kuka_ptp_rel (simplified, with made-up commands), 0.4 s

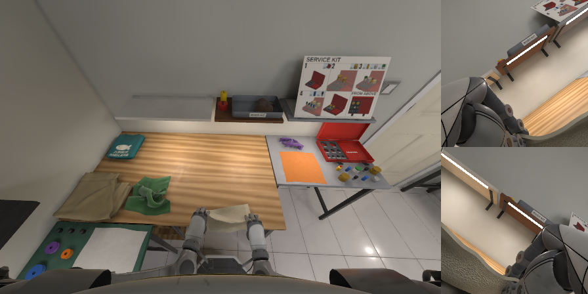R joints -3 36 -78 89 -89 -74 126, 349 -135 72, 73 2 -68, 68 2 73, 0, tips 17 41 135, 26 54 136, 6 54 137, -11 52 132. L joints 2 34 -81 97 -82 -67 115, 363 68 103, 67 -13 -73, -72 14 -68, 0, tips 17 -42 135, 26 -53 135, 6 -52 136, -11 -51 132. Torso joints 920. Base. Head 0 48. Camera 131 0 837, 67 0 -74, 0 -100 0

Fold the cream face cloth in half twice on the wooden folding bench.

R: PTP_REL {A1 -0.49, A2 2.55, A3 1.62, A4 8.65, A5 4.98, A6 2.66, A7 -7.24}
L: PTP_REL {A1 -0.34, A2 0.34, A3 1.06, A4 2.55, A5 1.89, A6 -0.16, A7 -2.53}
